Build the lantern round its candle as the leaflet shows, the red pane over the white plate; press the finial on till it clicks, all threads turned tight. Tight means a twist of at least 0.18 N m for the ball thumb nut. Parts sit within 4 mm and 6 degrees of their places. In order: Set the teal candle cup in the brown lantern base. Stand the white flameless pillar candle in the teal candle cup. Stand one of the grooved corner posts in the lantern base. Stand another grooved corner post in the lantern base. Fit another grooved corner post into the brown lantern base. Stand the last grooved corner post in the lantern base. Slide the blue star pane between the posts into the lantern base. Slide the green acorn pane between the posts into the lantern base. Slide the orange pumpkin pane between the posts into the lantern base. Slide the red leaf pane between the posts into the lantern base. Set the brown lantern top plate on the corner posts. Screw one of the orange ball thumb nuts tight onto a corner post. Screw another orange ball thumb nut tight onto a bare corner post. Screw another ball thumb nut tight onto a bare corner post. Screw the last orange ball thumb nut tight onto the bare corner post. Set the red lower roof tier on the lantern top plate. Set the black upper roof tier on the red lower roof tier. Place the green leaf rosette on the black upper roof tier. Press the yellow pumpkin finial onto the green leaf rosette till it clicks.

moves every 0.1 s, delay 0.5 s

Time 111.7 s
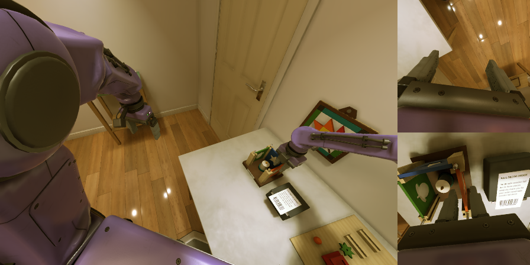C547 R596643328500600500536500407026e603536263 L447599341500600500405500530094e467507268

R547502436499524500500
R547502436499524500500
R547503436499524500500e501493463
R547503436499525500500e493489476
R547502436499525500500e488486489
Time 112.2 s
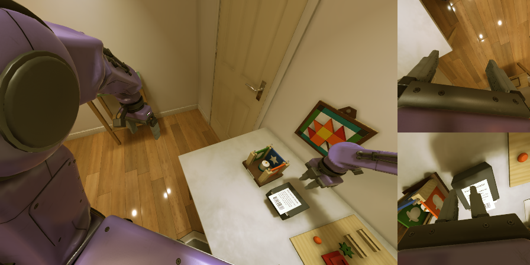C547 R614640305500600501506501400026e610528243 L447598341500600500405500530094e467507268

R548501436499525499500e487486499
R548500436499524499500e491491503
R548501436499524499500e495496506
R549501436499524499500e500502508
R549501436499524500500e505507509
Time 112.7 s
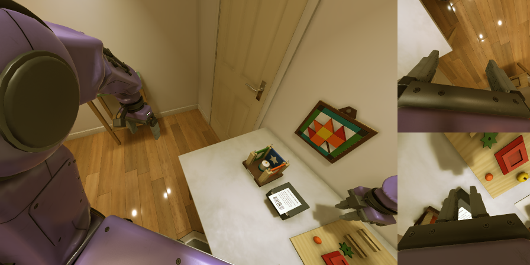C547 R634641278499600501471501404026e612524225 L447598341500600500405500530094e467507268

R548501437499524500500e510511510
R548501437500524499500e515516508
R547501437500524499500e519520503
R547501437500523499500
R545501439499523499500
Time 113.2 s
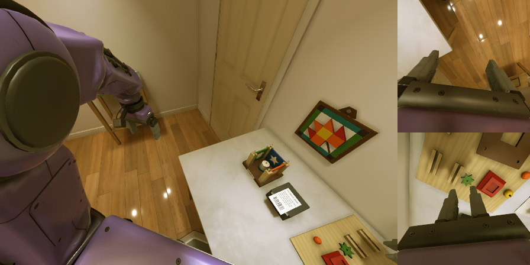C547 R654642251499600501439500421026e609521225 L447599341500600500405500530094e467507268

R539501447499520499500e520526488
R532501457499516500500e517525493
R522501470500511500500e512519495
R515500480500508500500
R508500489
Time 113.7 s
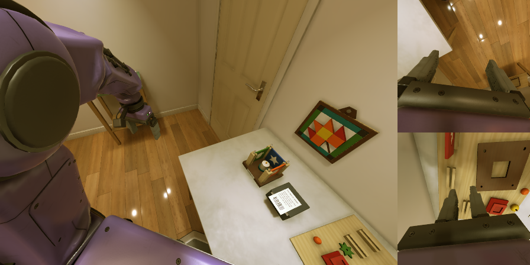C547 R675642224499600501415500447026e616528226 L447599341500600500405500530094e467507268

hold
hold
hold
hold
R500515501499504499500
